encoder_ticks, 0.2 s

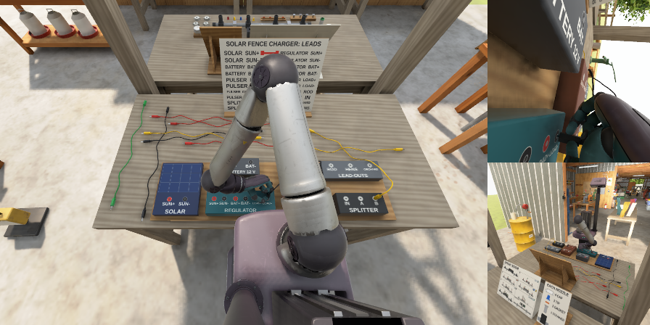R joints -16 64 38 121 117 -91 -48, 244 59 916, -50 -61 -62, 77 -64 1, 0, tips 10 35 107, 18 56 110, 7 45 62, -10 43 55, -22 42 51. Torso joints 776. Base. Head 0 62. Camera 6 155 1642, 47 0 -88, 0 -100 0
1864,2772,2485,3430,3378,1015,1499,0,10,35,107,18,56,110,7,45,62,-10,43,55,-22,42,51,776,0,0,2048,2047,2753

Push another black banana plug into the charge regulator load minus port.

1872,2755,2495,3444,3387,1016,1496,0,17,36,105,19,57,106,7,44,70,-10,41,63,-21,40,56,775,0,0,2048,2048,2753
